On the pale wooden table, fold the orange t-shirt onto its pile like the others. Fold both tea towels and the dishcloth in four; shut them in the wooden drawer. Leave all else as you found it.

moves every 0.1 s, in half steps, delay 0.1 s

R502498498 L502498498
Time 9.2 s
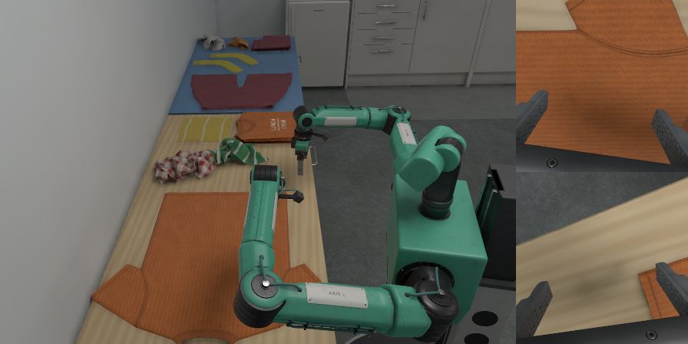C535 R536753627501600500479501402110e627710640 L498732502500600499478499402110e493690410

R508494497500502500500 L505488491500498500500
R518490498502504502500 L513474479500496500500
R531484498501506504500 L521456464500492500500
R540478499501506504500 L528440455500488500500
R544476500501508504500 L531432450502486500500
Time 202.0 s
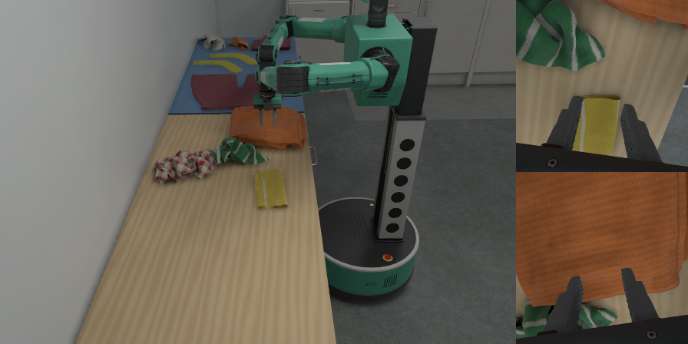C535 R504729735500600500600500498042e531671823 L503729673500600500600500498041e523642587

hold
hold
hold
hold
hold
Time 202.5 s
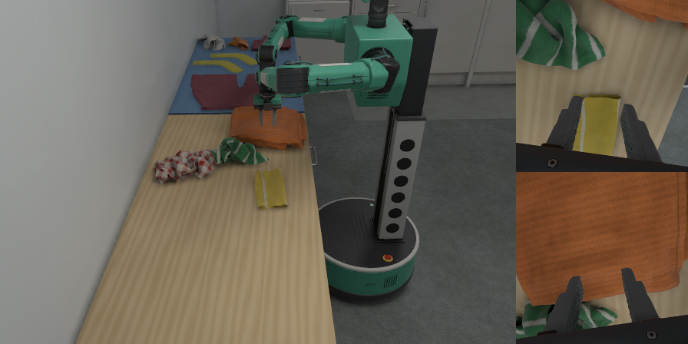C535 R504729735500600500600500498042e531671824 L503729672500600500600500498041e523642587

hold
hold
Re498504498 L502496500e500506500
R502496500e498508500 Le502508500
Re498512500 Le504512499
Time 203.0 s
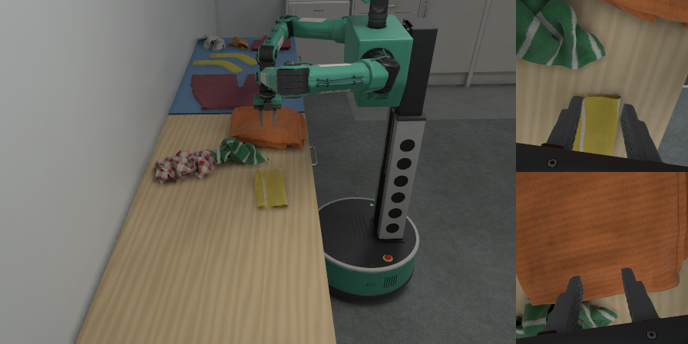C535 R504729735500600500600500498042e531671823 L503729672500600500600500498041e523642587

Re498514500 Le504516499
Re498516500 Le504518497
Re498520498 Le506518497
Re498522498 Le506522497
Re498522498 Le506524497
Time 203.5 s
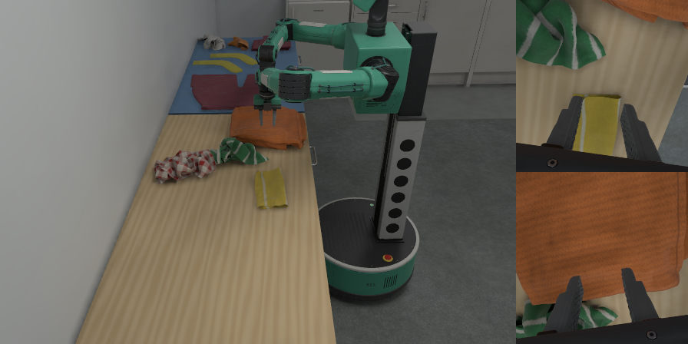C535 R504729735499600500600501498042e531675824 L503729672500600500600500498041e524646586

Re498520498 Le506522499
R504498501e498522498 Le506522499
Re498522498 Le506522499
Re498520498 Le506522499
Re497520496 Le506524499
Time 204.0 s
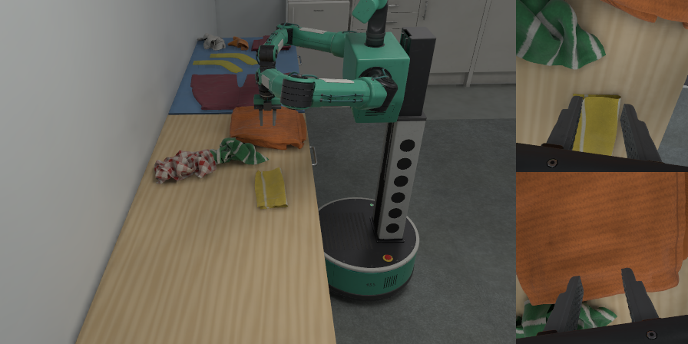C535 R504729735499600500600501498042e531680824 L503729672500600500600500498041e526652585

Re499518496 L504500501e506522501
R502500498 Le504516501
hold
Re498508498 Le500508502
hold
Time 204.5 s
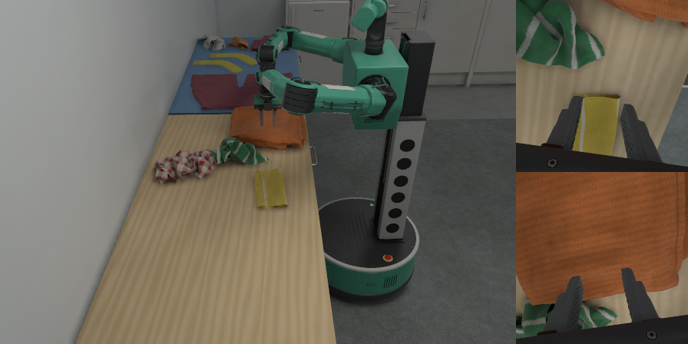C535 R504729734499600500600501498042e530684823 L503729672500600500600500498041e528656584

hold
R502498500
hold
hold
R514504514 L512504514
R526508532 L526508530
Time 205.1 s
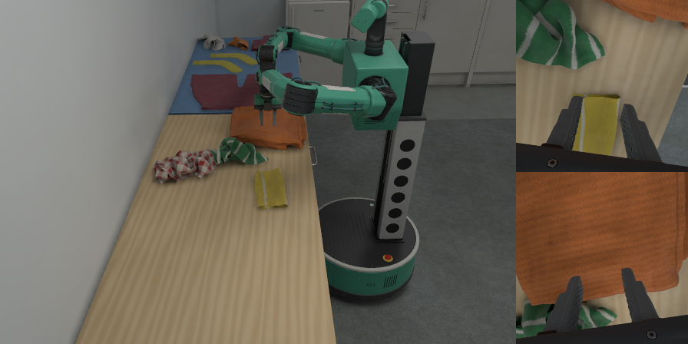C535 R505729735500600500600500498042e530685823 L503729672500600500600500498041e528656584

R540512550 L540512548
R551516561 L549514559
R554518565 L550518563
R552520563 L550522563
R550524563 L550524563e469498567
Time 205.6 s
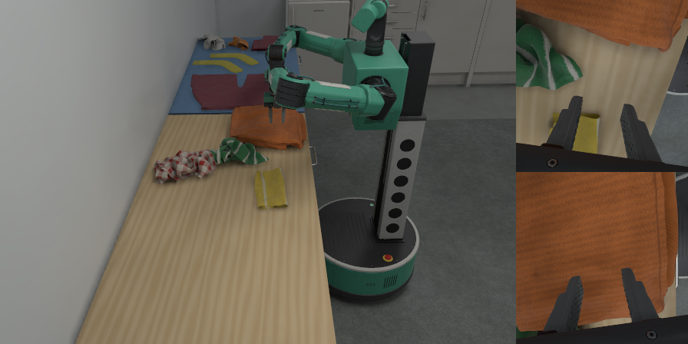C535 R516733749499600500600501498042e542687836 L514733686500600500600500498041e522656595

R550526563 L551526561e471500571
R546530562 L548530563e472504575
R541534558 L543534560
R532542552500502498500 L537542559
R526550550 L533550557
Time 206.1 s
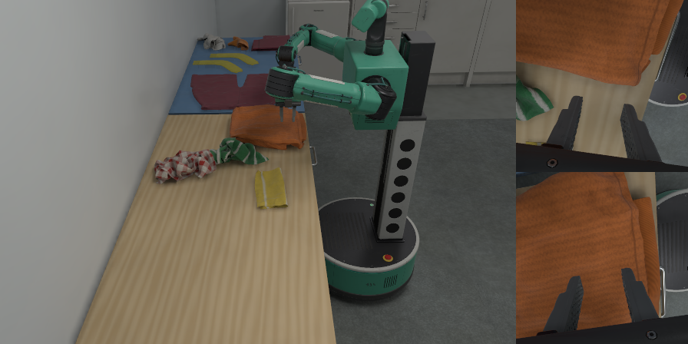C535 R528742766500600499600500498042e562691850 L527742703500600499600500498041e515656614

R518556545 L528556552
R515558536 L525558544
R511550522 L516552528
R507536509 L508538513
R502518502 L504520502
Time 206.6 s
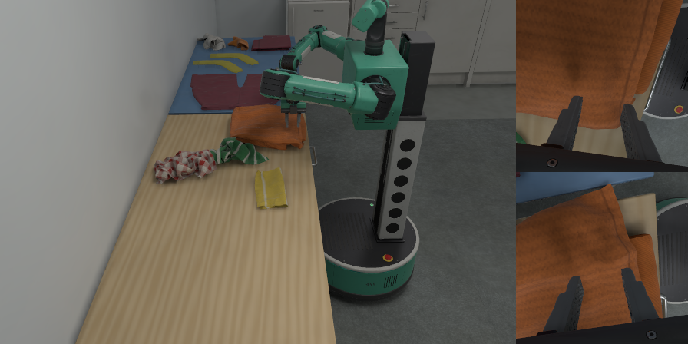C535 R532757776501600499600499497042e576695857 L532757715500600499600500498041e510665632

R502506498
hold
hold
R501520506502500502500 L501522510500502500500
R502538512e508504501 L501542520
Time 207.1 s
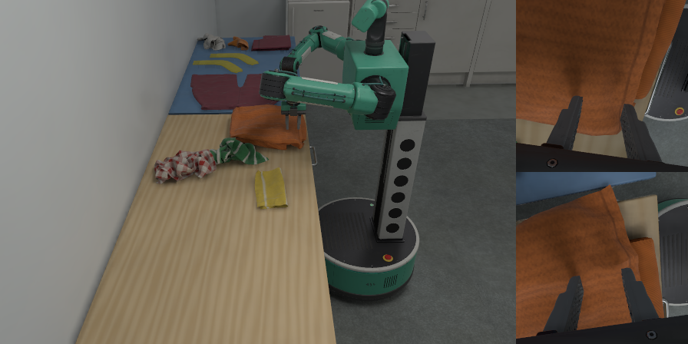C535 R533759776500600499600500497042e577696857 L533759715500600500600500498041e509667633

R503530508 L502532516
R502510502
hold
L504498497
hold
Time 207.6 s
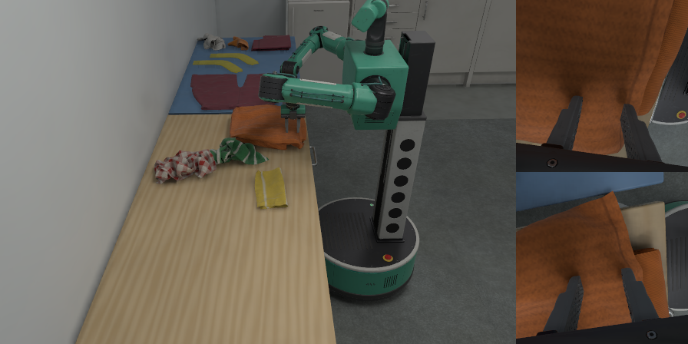C535 R533764778500600500600500497042e579696857 L533764718500600500600500497041e508671637

L502500500
hold
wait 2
L502500498
R502510498 L502510498
R502522498 L502522498
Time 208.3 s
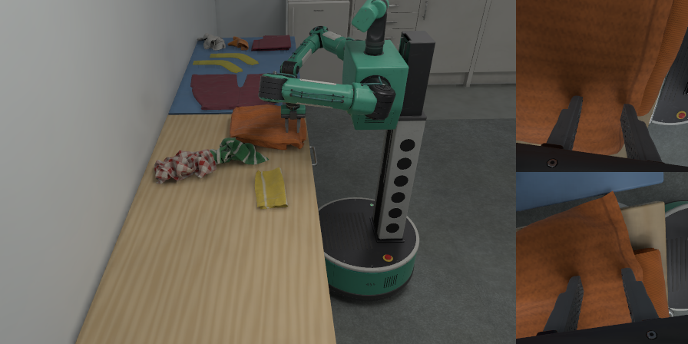C535 R533764778500600500600500497042e579696857 L533764718500600500600500497041e508671637

R500526498 L500526500
R500520498502500500497 L500522500
R502506498502500500496 L502516498500500500497
R502496498 L502508496502500500496
R502496498500500500503 L502502498502500500509
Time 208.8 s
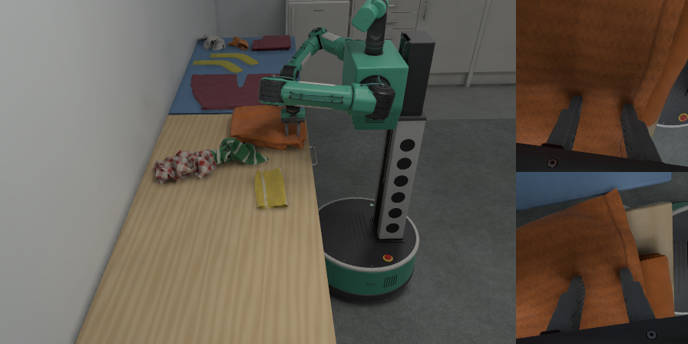C535 R533769778500600501600500498038e578698857 L533770719500600500600500497041e508675639

R502500498
hold
R502500498
R502500498
hold
hold
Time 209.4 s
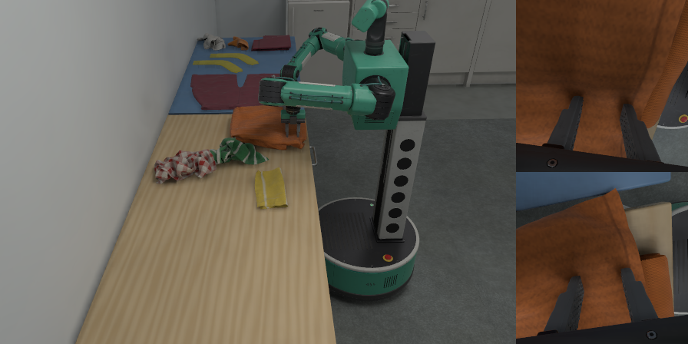C535 R533769778500600501600500498041e578698857 L533771719500600500600500497040e508675638

hold
hold
R500500498 L500502498
hold
R502500498
R502500498
R502502498
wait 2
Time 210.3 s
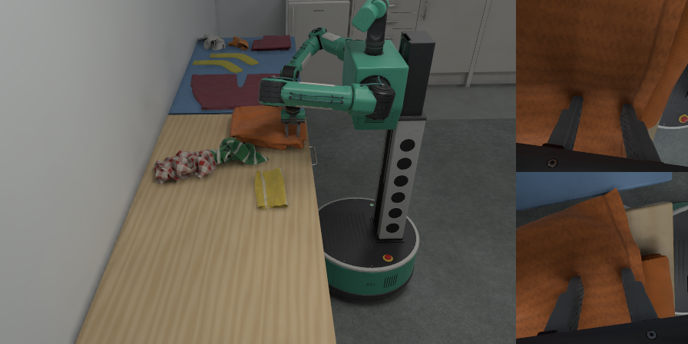C535 R533770778500600501600500498041e578698857 L533771719500600500600500497040e508675638

hold
hold
L502502498
R502500498
hold
R502502498
hold
L502502498
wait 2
